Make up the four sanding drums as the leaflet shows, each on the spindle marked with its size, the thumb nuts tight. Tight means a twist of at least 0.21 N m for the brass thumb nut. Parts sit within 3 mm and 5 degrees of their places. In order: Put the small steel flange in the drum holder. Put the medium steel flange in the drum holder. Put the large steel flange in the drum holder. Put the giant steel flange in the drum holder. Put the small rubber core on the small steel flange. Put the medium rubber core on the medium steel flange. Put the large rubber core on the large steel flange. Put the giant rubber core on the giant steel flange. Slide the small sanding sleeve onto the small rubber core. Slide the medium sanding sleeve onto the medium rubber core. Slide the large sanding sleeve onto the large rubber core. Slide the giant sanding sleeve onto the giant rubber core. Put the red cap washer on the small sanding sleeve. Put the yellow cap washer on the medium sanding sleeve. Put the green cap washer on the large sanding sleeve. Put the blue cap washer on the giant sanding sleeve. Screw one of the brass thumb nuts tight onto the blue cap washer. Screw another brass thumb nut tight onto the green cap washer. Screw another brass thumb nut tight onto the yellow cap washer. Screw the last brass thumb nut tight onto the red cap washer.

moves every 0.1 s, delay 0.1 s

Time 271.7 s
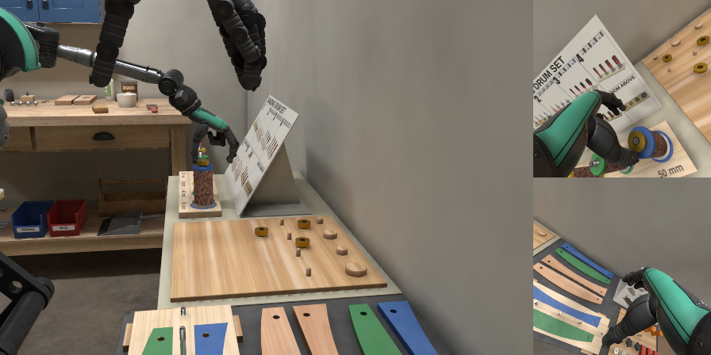C516 R482510358499600500599501512096t515488623i521606624m504606625r487607622l472604602e400508315 L468581574500600500402500480074t514503623i524414625m506414625r490460566l479461559e362510569

L515499499t500492500
L515499493t503493501
L513499489t505494501
L507500484t507496501
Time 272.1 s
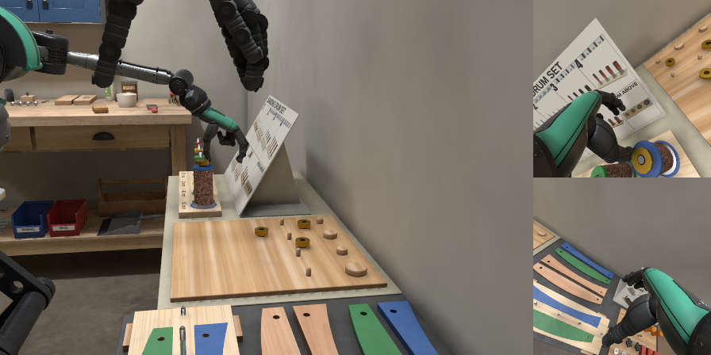C516 R483510358499600500599501512096t515488623i521606624m504606625r487607622l472604602e400508315 L475581574500600500402500480064t508493623i524414625m506414625r490460566l479461559e367514570

L499499480t507499501
L490500482t504501500
L484500486t502502500
L480500494t500502500
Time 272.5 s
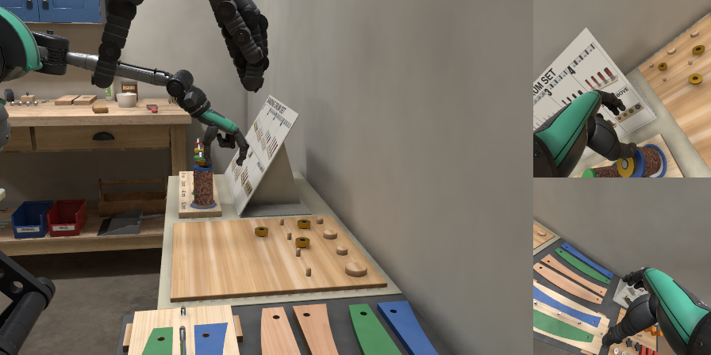C516 R483510357499600500599501512096t515488623i521606624m504606625r487607622l472604602e400508315 L475581568500600500402500480062t515491624i524414625m506414625r490460566l479461559e367515570

L478500502t500497500i500504500m501502500e482487499
L481500511500497500500t500491500i500509500m501508500
L487499516500494500500t500488500i500513500m500512500
L489500513500492501500t498500500i500503501m500504501
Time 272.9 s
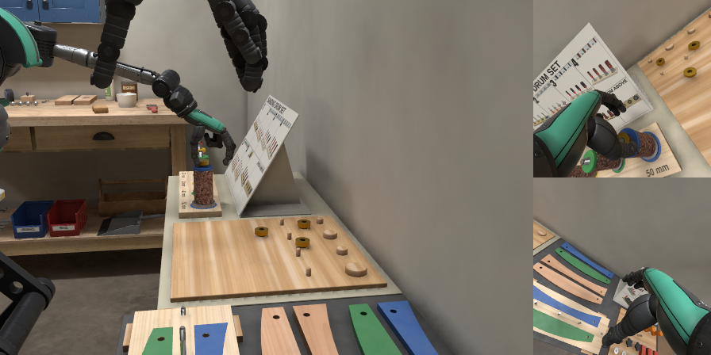C516 R483510357499600500599501512096t515488623i521606624m504606625r487607622l472604602e400508315 L466581568501600500403501478054t518489625i524420625m507419625r490460566l479461559e361509569

L490500507500491500500t495497500i500498500m500497500r500500499
L490500502500492500500t495492499i500499500m500498500r500500497l500500498
L491501498500493500500t499482497i499508498m500506498l501500497
L495500499500495500500t500484497i499509499m500509498r500500497
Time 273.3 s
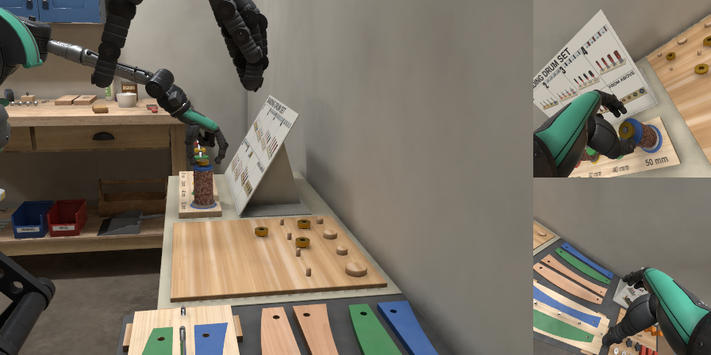C516 R483510358499600500599501512096t515488623i521606624m504606625r487607622l472604602e400508315 L462581570500600500406500466046t516482624i524422625m506420625r490460564l479461558e358507568

Lt500487498i499509499m500509499r500500497l501499497
L501499500t501489498i500506499m500506499r500500497
Lt501489498i500505500m500505500r500500497l500500498
Lt500505501i501496501m500499502r500500505l500501504
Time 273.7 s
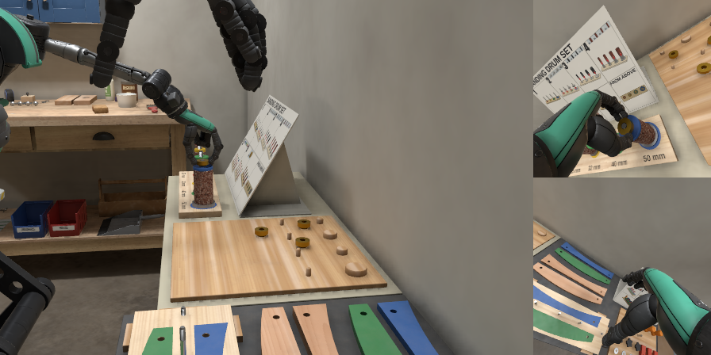C516 R483510357499600500599501512096t515488623i521606624m504606625r487607622l472604602e400508315 L461581570500600500407500463028t515474623i523432624m506430623r491460561l479460555e357506568

L501499500t500500501i501497501m500498502
Lt500492499i500501500m500501500r499499503l500500502
Lt501486497i499505499m500504498r500500497l500500498
Lt500501500i500501500m500502500r500500501l500500501
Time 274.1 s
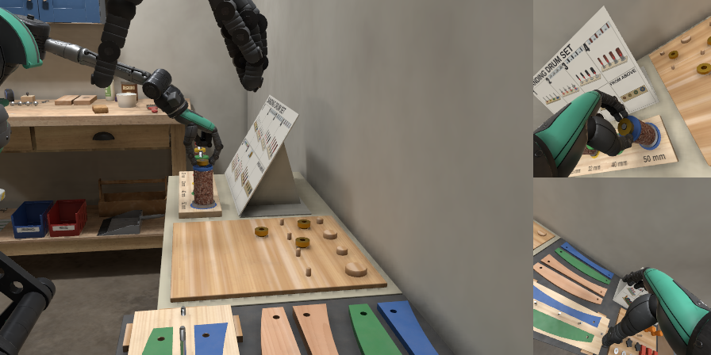C516 R483510358499600500599501512096t515488623i521606624m504606625r487607622l472604602e400508315 L461581570500600500407500464029t515475624i523431625m506431624r490460565l479461558e357506568

Li501502501m500503501
Lt501491498i500502500m500502500r500500502l500500501
Lt502477494i499508498m500508497r500499498l500499498
L500500500500501500500t502475493i499508497r500500497l501500497
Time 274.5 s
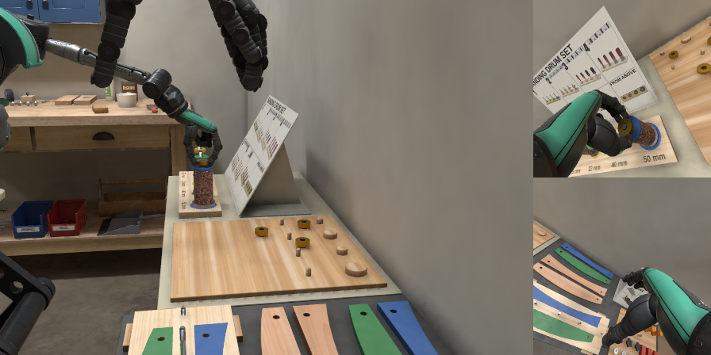C516 R483510358499600500599501512096t515488623i521606624m504606625r487607622l472604602e400508315 L461581570500600500407500464027t515476624i524434625m506434625r490460566l479461559e357506568

L500500500500504500500t502475493i499508498m499508497r500500497l501499497
L501500500500508500500t502474491i499510497m499510496r500500497
L501500500500512501500t502472489i498512496m499511495l500500498
L501500500500516500500r500500497l500500498
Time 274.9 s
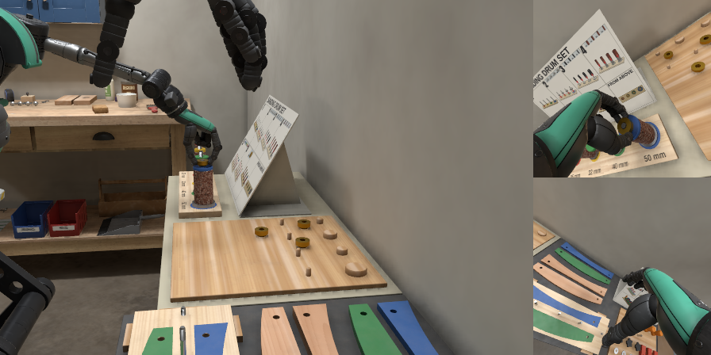C516 R483510357499600500599501512096t515488623i521606624m504606625r487607622l472604602e400508315 L460581570500600500405500469023t516473624i524434625m506434624r491460562l479460556e356505568

L501500500500518500500l500500498
L501500500500518500500r499500497l500499498
L502500499500518500500
L502500499500518500500
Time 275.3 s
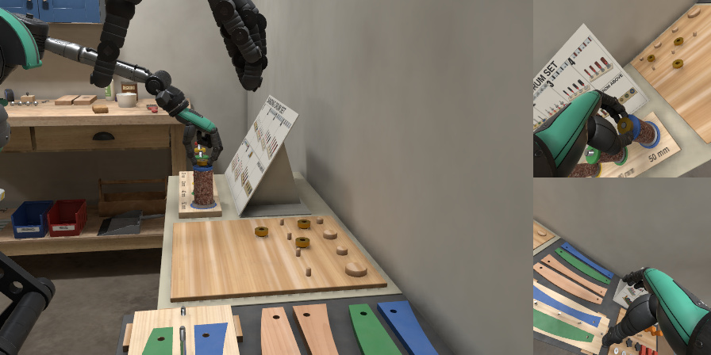C516 R483510358499600500599501512096t515488623i521606624m504606625r487607622l472604602e400508315 L460581570500600500400500494023t518472624i523433625m505435624r490460558l479460553e356505568

L501500499499518500500t498473490i499513496m501510496r500499499l500499498
L501500499499518500500
L501500498500518500500
L501500498500517500500t496473490r500499499
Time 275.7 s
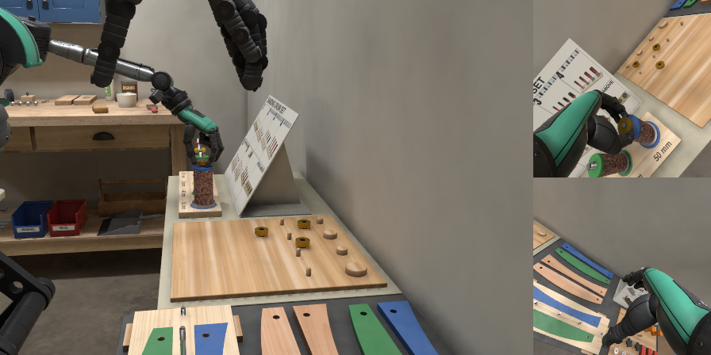C516 R483510358499600500599501512096t515488623i521606624m504606625r487607622l472604602e400508315 L461581570500600500402500518023t519472624i523433625m505435624r490459557l478458551e357507568

L501500498500514500500
L501500498500510500500t493473490r500499499
L501500498500508500500
L501499499499507500500
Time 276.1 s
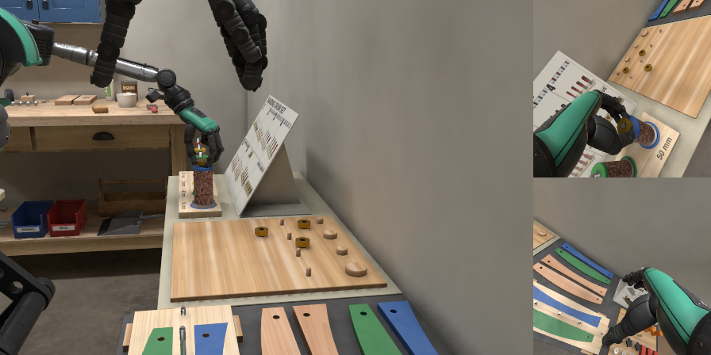C516 R483510358499600500599501512096t515488623i521606624m504606625r487607622l472604602e400508315 L461581570500600500406499534022t520472624i524435624m506435624r490458556l478458551e359509569

L501499500499506499500
L501499500500506499500t492473490i498510497r500499500
L501499500500506500500
L502499500500507500500
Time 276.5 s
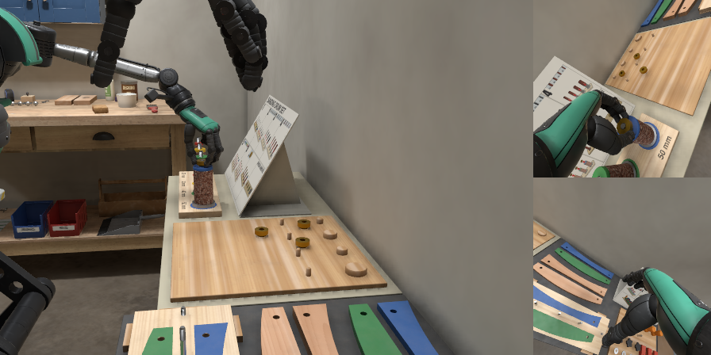C516 R483510358499600500599501512096t515488623i521606624m504606625r487607622l472604602e400508315 L460581570500600500408500540022t520472624i524435624m506434624r490458556l478458551e360509569

L500500500500499500500t490473489
hold
hold
hold
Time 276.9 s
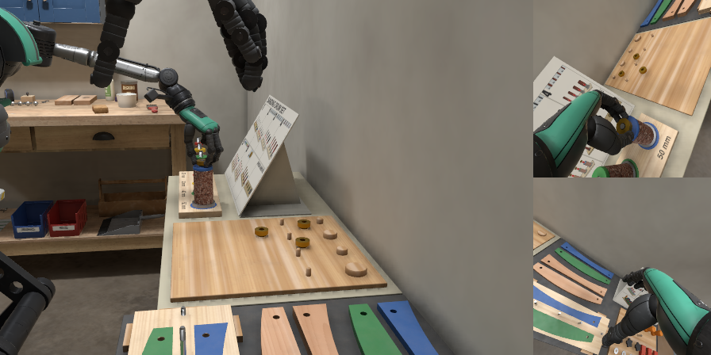C516 R483510357499600500599501512096t515488623i521606624m504606625r487607622l472604602e400508315 L460581569500600500408500540022t518472624i523435624m505434624r490457556l478458551e360509569

hold
L502499501500500500500t493481494i500507498m501508498
L502499501500498500500t497494499i500502500m500502500
L502499501501497500500t500501500i500499500m500499500
L502500500501497500500t500501500i499498500
L501500500500497500500t499501500i499498500m500498500
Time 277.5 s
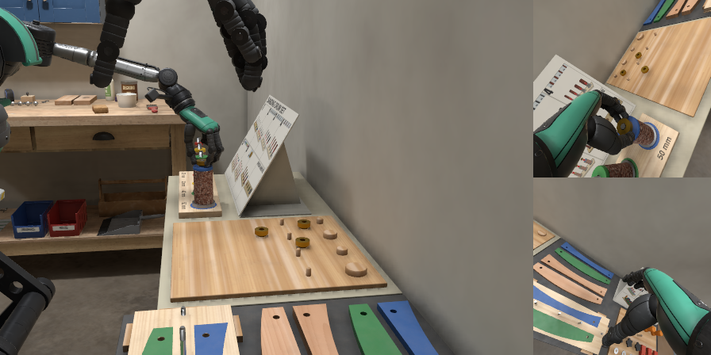C516 R483510357499600500599501512096t515488623i521606624m504606625r487607622l472604602e400508315 L461581570500600500407500537026t519474624i523434625m505433624r490457556l478458551e360509569

L500500501500497500500t499501499i500497500m500497500
L500500501500498500500t498506499i500493500m500493500r500501502l500501501
Lt496508500m500494501l500501504
Li501495501r500502506l500502506
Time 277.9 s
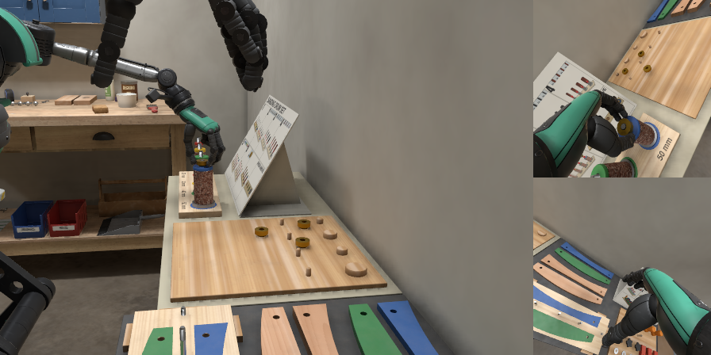C516 R483510358499600500599501512096t515488623i521606624m504606625r487607622l472604602e400508315 L461581570500600500406500534032t519477624i523431625m506429624r490457557l478459551e359509569

Lt497502501m501498501r500501504l501501505
L500497500t499498500i501500500m501501500r500501507l501501505
L500487500t500493500i500501500
L501478497500499500500t500498500
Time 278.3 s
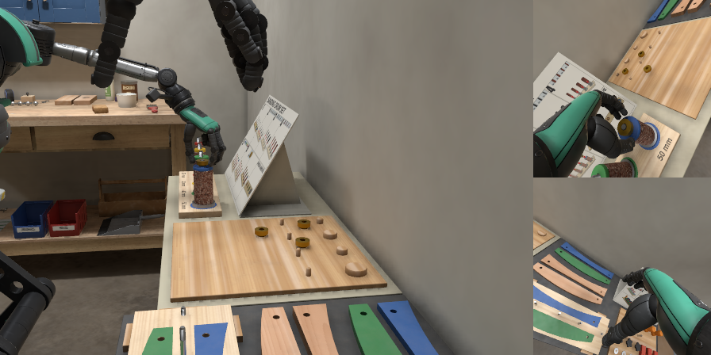C516 R483510358499600500599501512096t515488623i521606624m504606625r487607622l472604602e400508315 L461580570500600500406500534041t515482624i524426625m506425625r490459563l479461557e359509569

L510482484500498500500t500496500i500502500m500502500
L520493469500496500500t499501500i500501500m500501500
L526506460500495500500
L528514457500493500500t500502500i500499500m500499500
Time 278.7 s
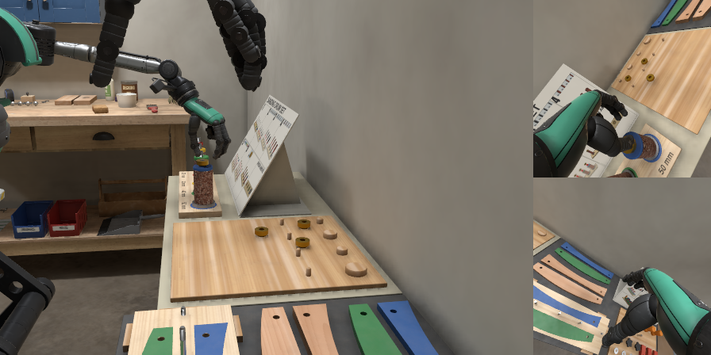C516 R483510357499600500599501512096t515488623i521606624m504606625r487607622l472604602e400508315 L466575561500600500405500530036t515478624i524427625m506427625r490460566l479461559e361509569

L530518457500493500500
L530518457501492499500
L531517459501492499500
L533517460501492499500
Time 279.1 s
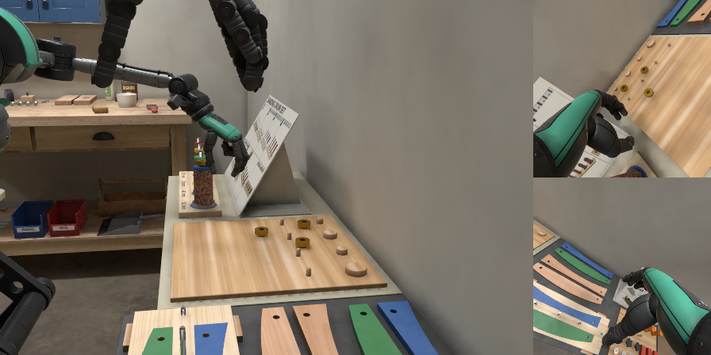C516 R483510358499600499599501512096t515488623i521606624m504606625r487607622l472604602e400508315 L478582544500600500402500520038t515480624i524427625m506427625r490460566l479461559e372519569

L536518462500491499500
L537518464500491499500e544528484
L539518466501492500500e543525481
L540518467501492500500
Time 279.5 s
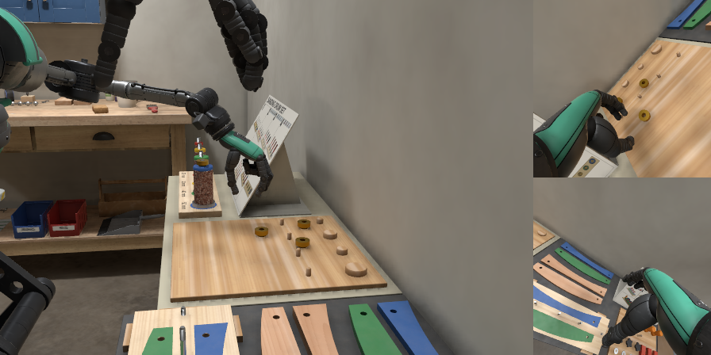C516 R483510358499600499599501512096t515488623i521606624m504606625r487607622l472604602e400508315 L493590529500600499400500508038t515480624i524427625m506427625r490460566l479461559e388531565

L541518469501492499500
L542518470501492499500
L541518472501493499500
L539518474500495499500
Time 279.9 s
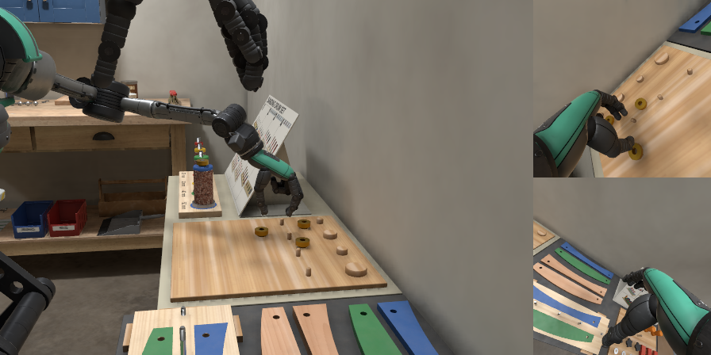C516 R483510358499600499599501512096t515488623i521606624m504606625r487607622l472604602e400508315 L509597516499600500400499497038t515480624i524427625m506427625r490460566l479461559e406541554

L531517480500496499500
L522515486
L511509494501499499500
hold
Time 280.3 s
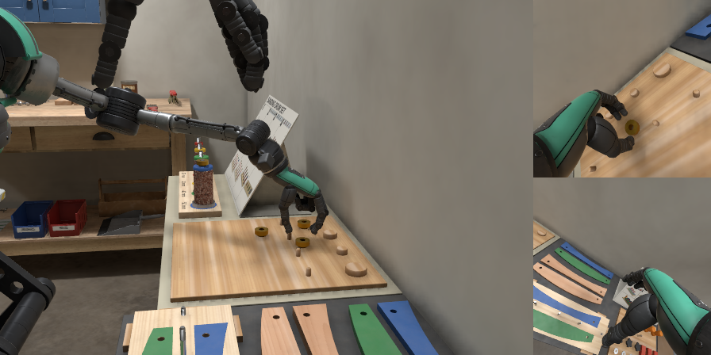C516 R483510357499600500599501512096t515488623i521606624m504606625r487607622l472604602e400508315 L521604508499600500400499492038t515480624i524427625m506427625r490460566l479461559e418545541

hold
hold
L500507501
L501514501
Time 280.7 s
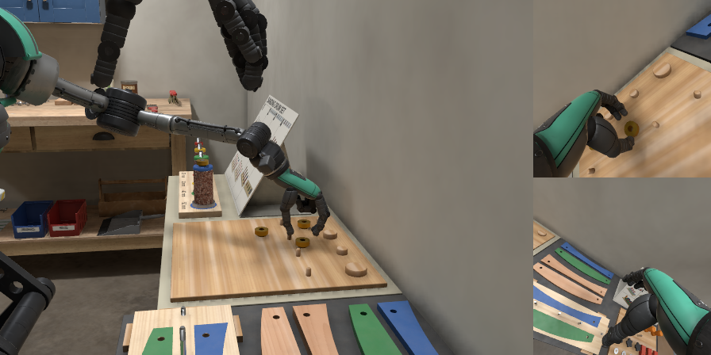C516 R483510358499600500599501512096t515488623i521606624m504606625r487607622l472604602e400508315 L521604508500600500400500492038t515480624i524427625m506427625r490460566l479461559e419546540

L500515501
L500511500t500497500i500502500m500503500
L500507500t500495500i500505500m500505500
hold
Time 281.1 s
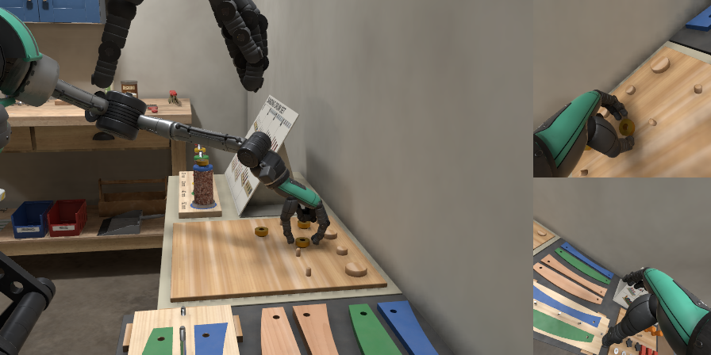C516 R483510358499600500599501512096t515488623i521606624m504606625r487607622l472604602e400508315 L521610508500600500400500492036t515479624i524427625m506428625r490460566l479461559e419548538

L500501500t500496500i500505500m500505500
Lt500496500i500505500m500505500
L500501500t500499500i500505500m500505500
Lt500498500i500501500m500501500
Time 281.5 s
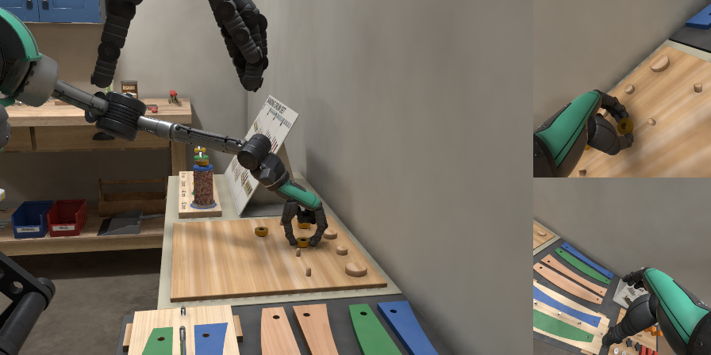C516 R483510357499600500599501512096t515488623i521606624m504606625r487607622l472604602e400508315 L521611508500600500400500492027t515475624i524432625m506433625r490460566l479461559e419548538

Lt500492498i499503499m500503499r500500499l500500499
Lt501485496i499505498m500505497r500500497l500500497
L499500500t501483495i499507498m499506497l501500497
L500498500i499508498m499508497r500500497
L500494500r500500497l501499498
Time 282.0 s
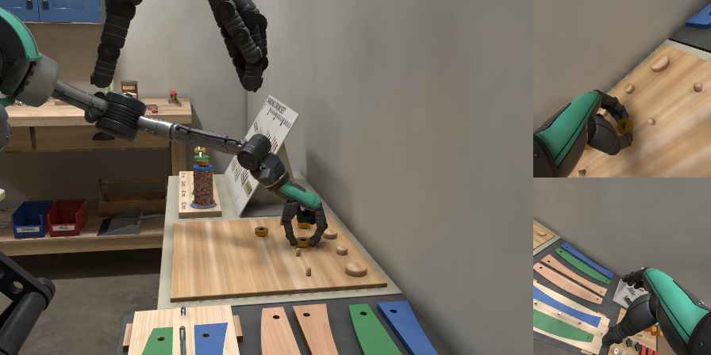C516 R483510357499600500599501512096t515488623i521606624m504606625r487607622l472604602e400508315 L521611508500600500400500492024t515473624i524433625m506434625r490460563l479461557e419548538

L500484500500499500500l500500498e501492505
L498474502500498500500r500500497l500500498
L493464510500497500500t501485496r500500497l500500498
L486460518500495500500
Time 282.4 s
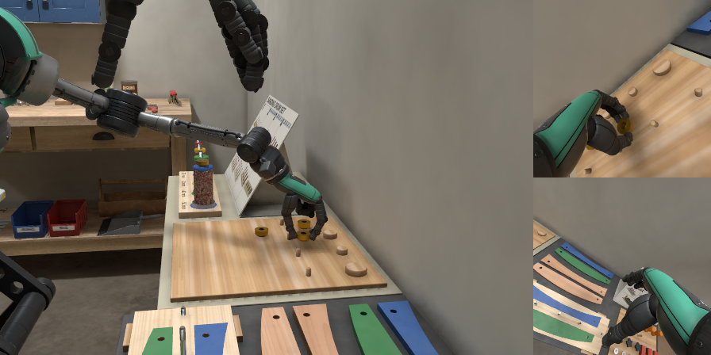C516 R483510358499600500599501512096t515488623i521606624m504606625r487607622l472604602e400509315 L521607508500600500400500491024t515473624i524434625m506434625r491460561l479460555e419546540

L479462528500493500500r499499498l500499498
L473469535500492501500
L470477541499492501500
L469482542499492501500r500499498l500499499
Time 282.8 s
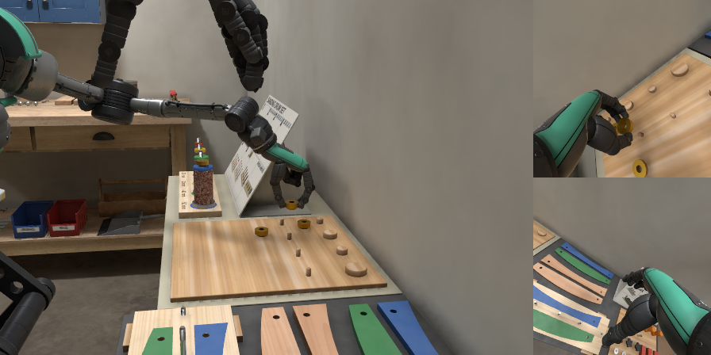C516 R483510358499600500599501512096t515488623i521606624m504606625r487607622l472604602e400509315 L514590518501600501402501482024t515473624i524434625m506434625r490459558l479460552e411541550

L468486543500491501500e466483526
L467487544500490500500
L467489545500490501500
L467490544499490501500r500498499
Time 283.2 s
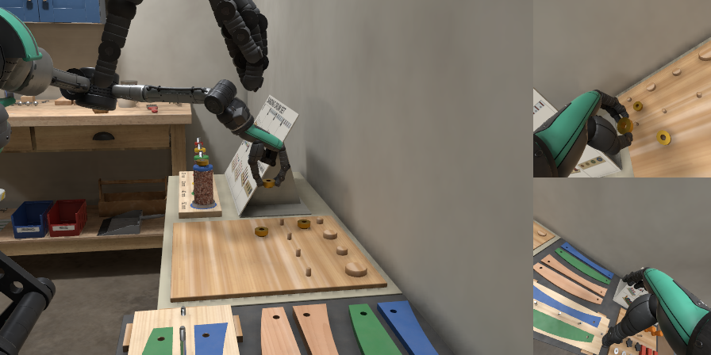C516 R483510358499600500599501512096t515488623i521606624m504606625r487607622l472604602e400508315 L501584536501600500405501470024t515473624i524434625m506434625r490458556l478459551e397534561

L468489544499490501500
L467489544500490500500
L468488543500490500500
L468489543500490501500
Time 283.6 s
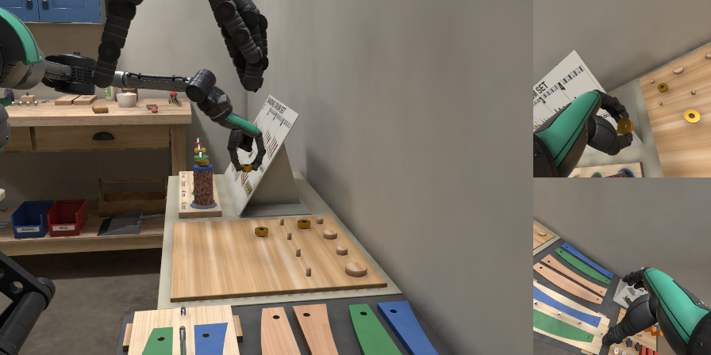C516 R483510358499600500599501512096t515488623i521606624m504606625r487607622l472604602e400508315 L489580552500600500409500459024t515473624i524434625m506434625r490457556l478459551e383526567

L468489544500490501500
L468489544500491500500
L467489543500491500500
L467489543499492501500
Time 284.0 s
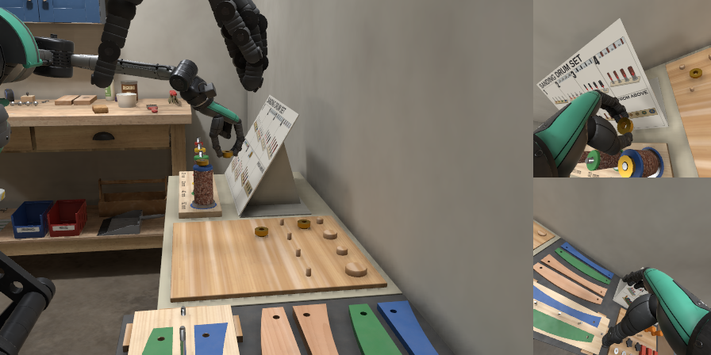C516 R483510358499600500599501512096t515488623i521606624m504606625r487607622l472604602e400508315 L476575570500600500416500446024t515473624i524434625m506434625r490457555l478459551e369516570

L468490542499493501500
L470492540500493500500
L475496533500495500500e482488496
L482498525500497500500
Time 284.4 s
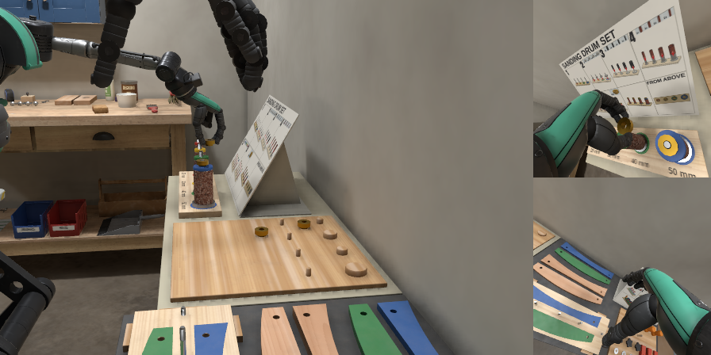C516 R483510358499600500599501512096t515488623i521606624m504606625r487607622l472604602e400508315 L463571587500600500422500438024t515473624i524434625m506434625r490457555l478459551e358506568

L490500514
L496500505501499501500
hold
hold
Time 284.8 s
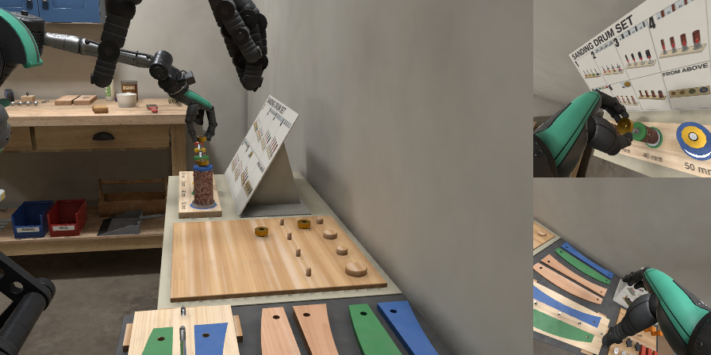C516 R483510358499600500599501512096t515488623i521606624m504606625r487607622l472604602e400509315 L457571596500600500425500434024t515473624i524434625m506434625r490457555l478459551e355504567

hold
L500502500
L500504500500500499500
L500506499
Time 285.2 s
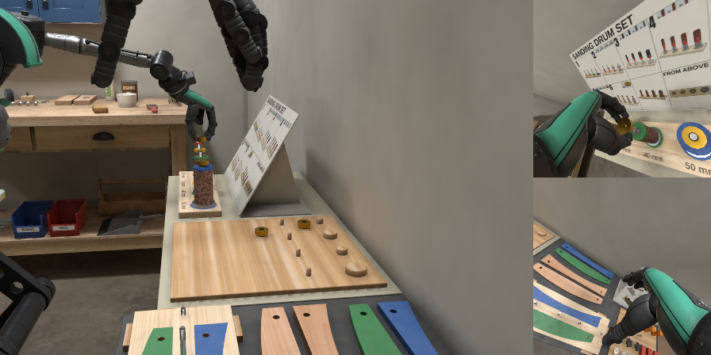C516 R483510358499600500599501512096t515488623i521606624m504606625r487607622l472604602e400509315 L457571596500600501425500434024t515473624i524434625m506434625r490457555l478459551e355504568

L499505499
L499505499501500499500
L499505500
L499506500
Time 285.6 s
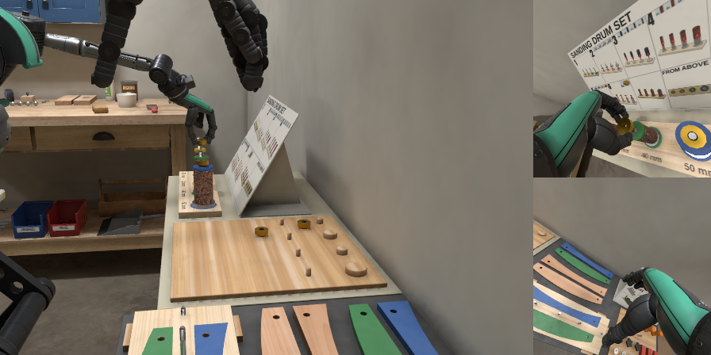C516 R483510358499600500599501512096t515488623i521606624m504606625r487607622l472604602e400509315 L457573596501600501425501434024t515473624i524434625m506434625r490457555l478459551e355504567

L500505499
L500505499
L500505500
L500504500
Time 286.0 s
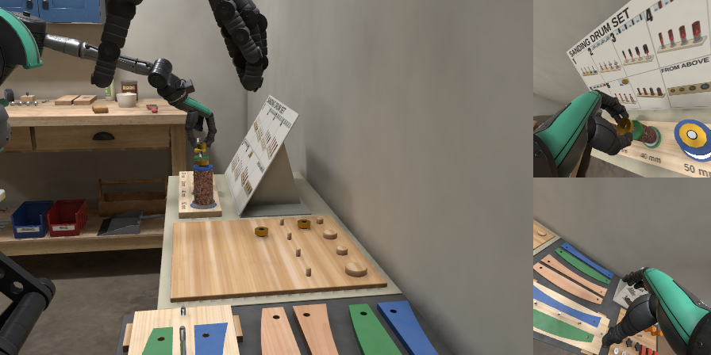C516 R483510358499600500599501512096t515488623i521606624m504606625r487607622l472604602e400509315 L456576596501600501425502434024t515473624i524434625m506434625r490457555l478459551e355504568

L500504500
L500504500
L499505500
L500505500
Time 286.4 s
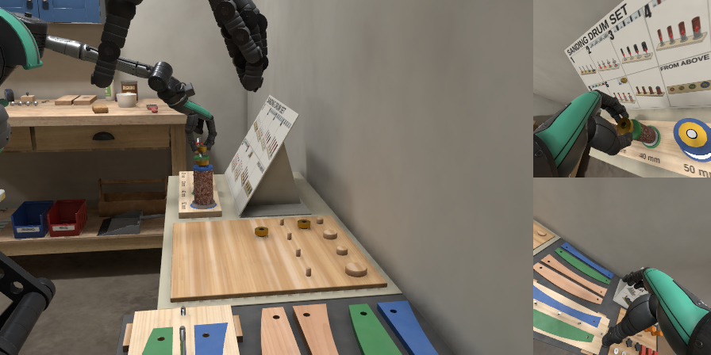C516 R483510358499600500599501512096t515488623i521606624m504606625r487607622l472604602e400509315 L456577596501600501425502434024t515473624i524434625m506434625r490457555l478459551e356505568

L500505500
hold
hold
L501499501499500501500t500489497i499506498m501505498
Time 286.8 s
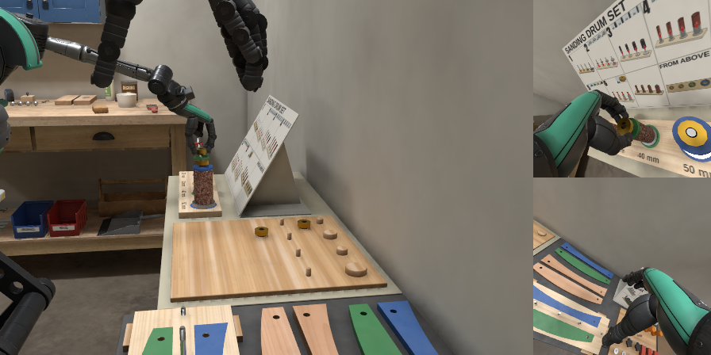C516 R483510358499600500599501512096t515488623i521606624m504606625r487607622l472604602e400509315 L456579596501600501425502434024t515473624i524434625m506435625r490457555l478459551e356505568

L502498501t500496499i500502499m500502499
L504498503499500501500t500501500i500499500m500499500
L505498504i500498500m499498500
L507498506t500500499i500497500m500497500
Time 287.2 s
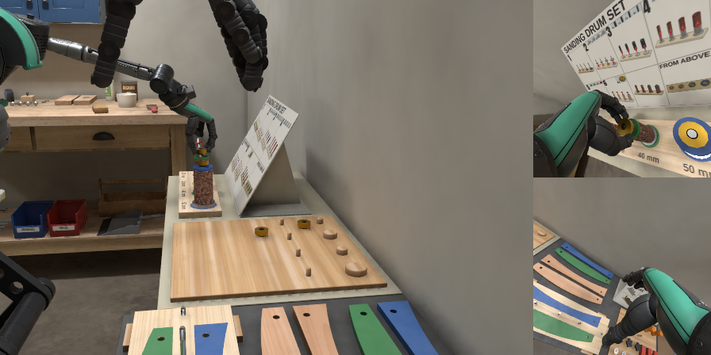C516 R483510358499600500599501512096t515488623i521606624m504606625r487607622l472604602e400509315 L457579596500600500425500434027t515476624i524434625m506435625r490457555l478459551e357506568

L508499507t500498499i500497500m500497500
L509499508t500499499i500494500m500494500r500501501l500501501
L509499509t501502500i500489501m500489501r500501502l500501504
L506499513t501505500i500485501m500484501r500502506l500501503
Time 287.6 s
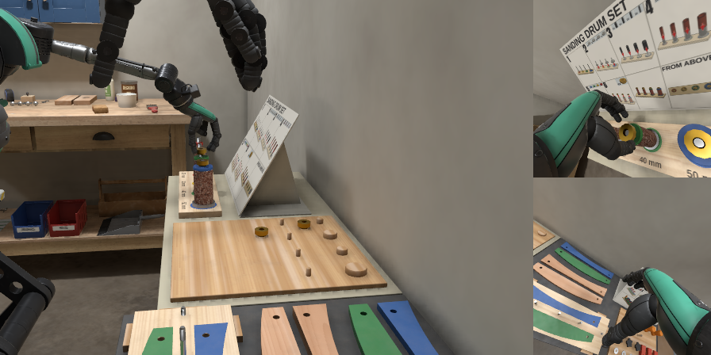C516 R483510357499600500599501512096t515488623i521606624m504606625r487607622l472604602e400509315 L459579598499600500425499434042t514488625i524430625m506431625r490457556l478459551e359508569

L503499517t501503499i500487500m501486500r500501504l501501506
L503499518t500498500r500502506
L506499516t498493500r500501505l501501504
L512499512t500490500l500500502
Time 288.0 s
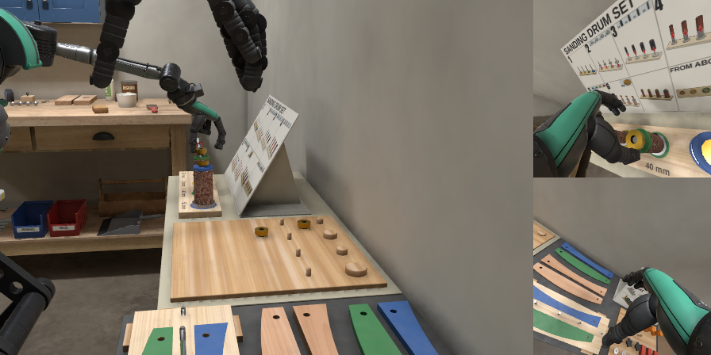C516 R483510357499600500599501512096t515488623i521606624m504606625r487607622l472604602e400509315 L460579603499600500425499434072t515502624i524415625m506414625r490459561l479460557e361509569

L515500507t503490500l500500501
L517500499t505490500r500500501
L515499493t506493500
L512499488t508496501
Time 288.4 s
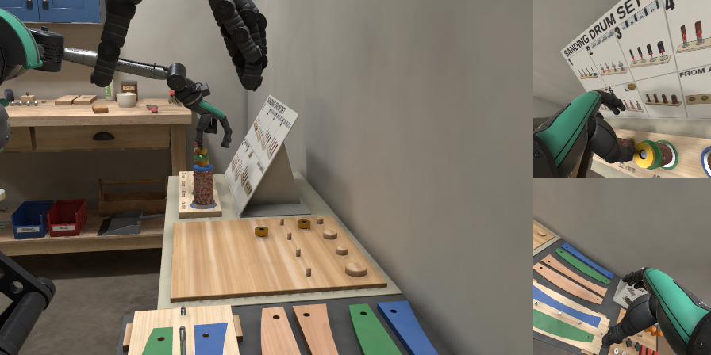C516 R483510358499600499599501512096t515488623i521606624m504606625r487607622l472604602e400509315 L464579607500600500425500434066t510494623i524414625m507413625r490460565l479461559e365513570

L508499485t509501501
L501500485t506504501
L496500487t503505501
L490500491t498505500
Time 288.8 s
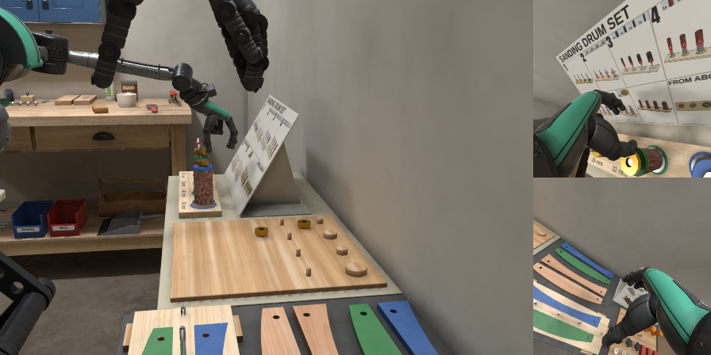C516 R483510357499600500599501512096t515488623i521606624m504606625r487607622l472604602e400509315 L468579601500600500425500434060t519488624i524414625m507413625r490460566l479461559e367514570

L487501495t496505500
L486501500t494505500
L485500506t492505500
L487500512t490505499
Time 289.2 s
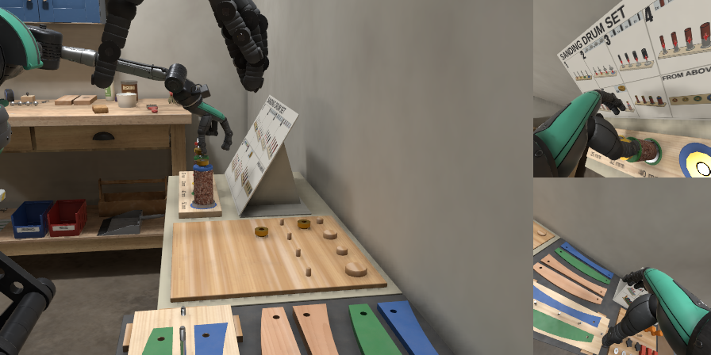C516 R483510357499600500599501512096t515488623i521606624m504606625r487607622l472604602e400509315 L465579599500600500425500434061t521490625i524414625m507413625r490460566l479461559e363511569

L490501516t488502499
L497500518t487497499
L504500518t489492500
L511500512t495491500
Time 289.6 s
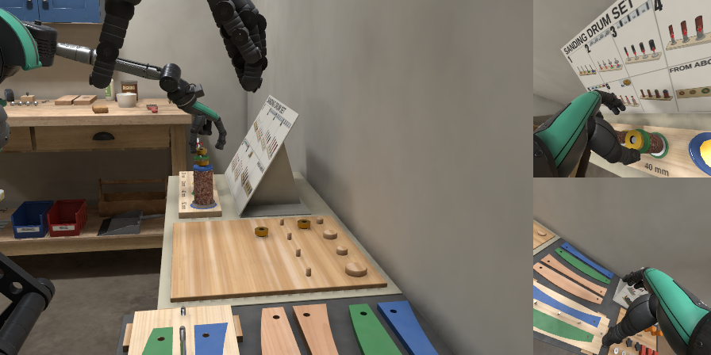C516 R482510357499600500599501512096t515488623i521606624m504606625r487607622l472604602e400509315 L460579603500600500425500434073t513501624i524414625m507413625r490460566l479461559e361509569

L514500506t500492500
L514499499t502495500
L513499495t505496501
L510499490t507499501
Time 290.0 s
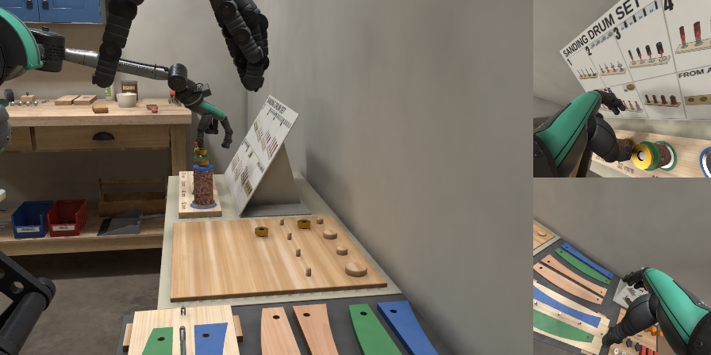C516 R483510358499600500599501512096t515488623i521606624m504606625r487607622l472604602e400509315 L465579606500600500425500434062t506491623i524414625m507413625r490460566l479461559e365513570

L507500486t509501501
L502501484t510505501
L496501485t509508501
L490501489t507510500
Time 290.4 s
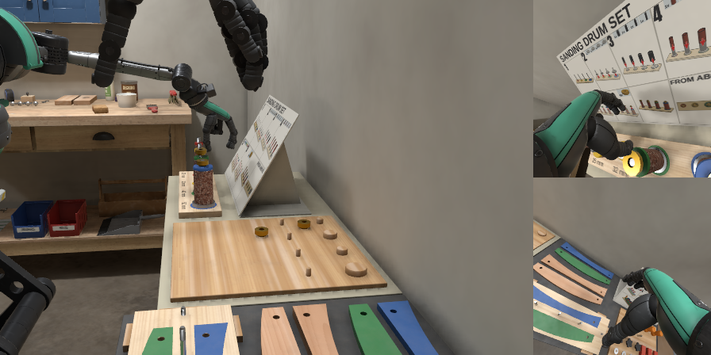C516 R483510358499600499599501512096t515488623i521606624m504606625r487607622l472604602e400509315 L468579603500600500425500434056t511485624i524414625m507413625r490460566l479461559e367514570

L485501493t503512500
L484501500t499509499
L486500505t496507500
L491500506t494504500
